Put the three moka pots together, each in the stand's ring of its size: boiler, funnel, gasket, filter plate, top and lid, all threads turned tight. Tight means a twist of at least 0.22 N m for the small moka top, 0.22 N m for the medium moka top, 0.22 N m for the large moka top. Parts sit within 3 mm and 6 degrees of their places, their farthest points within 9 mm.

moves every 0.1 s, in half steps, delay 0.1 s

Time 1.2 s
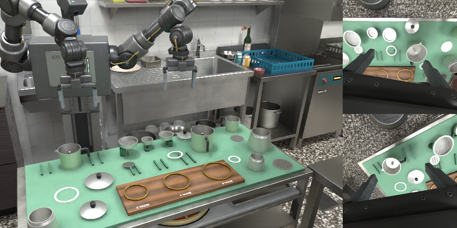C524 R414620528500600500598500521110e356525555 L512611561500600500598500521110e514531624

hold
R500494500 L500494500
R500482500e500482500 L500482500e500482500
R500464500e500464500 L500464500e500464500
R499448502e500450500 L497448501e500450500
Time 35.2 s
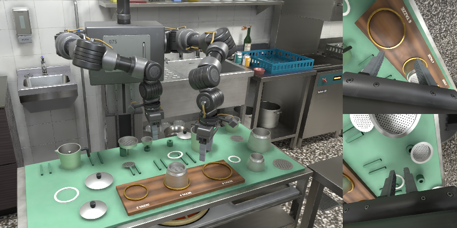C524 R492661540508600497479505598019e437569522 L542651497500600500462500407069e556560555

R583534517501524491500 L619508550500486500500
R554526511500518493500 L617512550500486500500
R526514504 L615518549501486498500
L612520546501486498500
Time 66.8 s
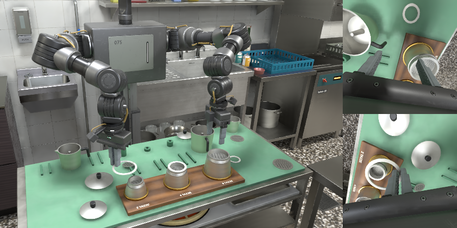C524 R463649474500600500410500543007e411560500 L548649524500600499545499411079e570558578

R594488502
R569492501498498499500
R541494501
hold
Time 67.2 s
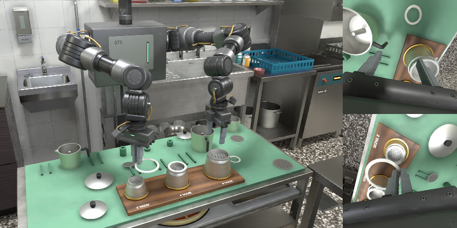C524 R478647474500600500409500542007e426561505 L549649524500600500546500411079e570559578

hold
hold
hold
B500500501
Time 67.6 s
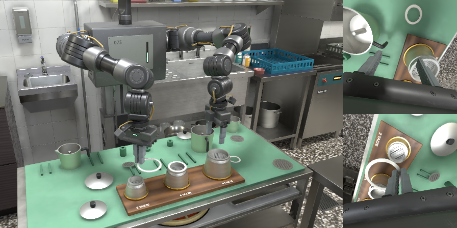C524 R478647474501600500409501542007e427561505 L548649524500600500546500411079e570559578

B500500509
B500500523
R503500502 L501500503 B500500540
L504500505 B500500555
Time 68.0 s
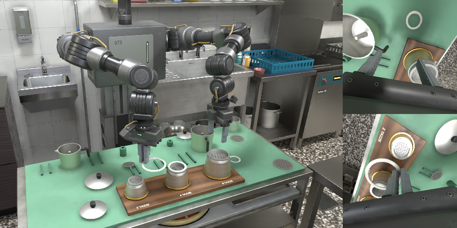C524 R486647476501600500407501537007e434561504 L554649530500600500551500414079e573559585

R509498505 L508500507 B500500566
B500500572
B500500573
B500500570
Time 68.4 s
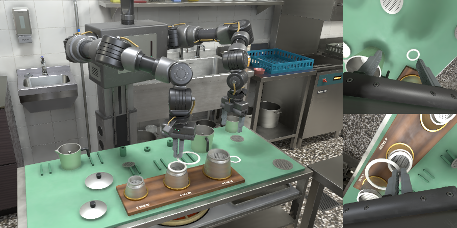C524 R519647489501600500402501518007e461561506 L574649556500600500567500426079e581559613

B500500562
B500500553
B500500538
L499500497 B500500521
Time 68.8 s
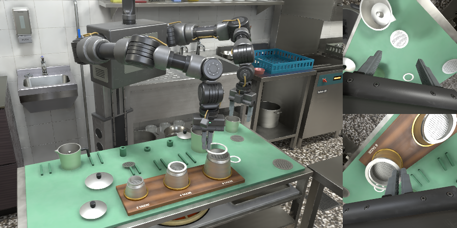C524 R540647503500600500400500502007e481561510 L584649577500600500578500437079e583559635

R496500495 L496500495
hold
R494500494
hold
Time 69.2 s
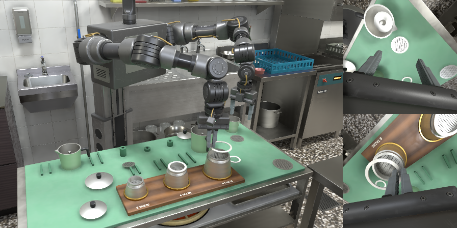C524 R541647503501600500400501501007e482561511 L584649578500600500578500438079e583559636

L502500501
hold
hold
hold
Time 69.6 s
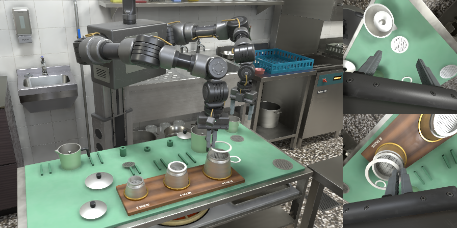C524 R541647504501600500400501501007e482561510 L585649578500600500578500438079e583559636

hold
hold
hold
R500504500 L500514500
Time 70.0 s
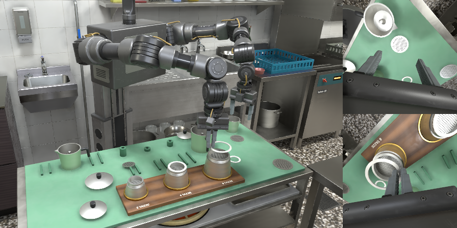C524 R541647503501600500400501501007e482561510 L585649578500600500578500438079e583559635

R498510499 L498530499
R497516498 L498558496
R497518498 L499578495
R497522498 L498592496
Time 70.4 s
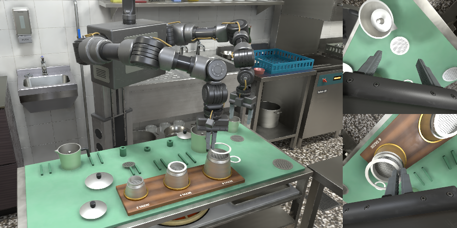C524 R541649503501600500400501501007e482562510 L584659578500600500578500438079e583565634

R497522498 L499592497
R497518498 L500582500
R497514501 L500568500
R497510501 L497544501499502497500
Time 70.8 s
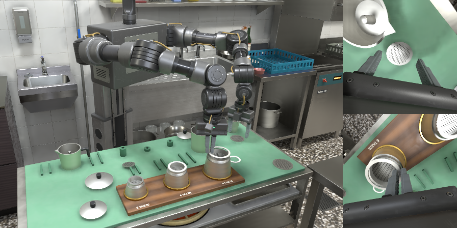C524 R540653503501600500400501501007e482565509 L584675577499600500578500438079e582577631

R499506502499500502512 L498522499499502497480
R500502500 L500506500
R500500500500500500500
R500500500
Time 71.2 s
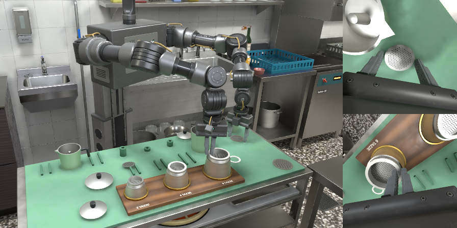C524 R540654503500600500400500501020e482565510 L584678577501600500578499437065e582579631

hold
hold
R499498502 L500498500500500500492
R497490505 L499488502500506500500e500484500
R495480513500500500540 L499472502500514500500
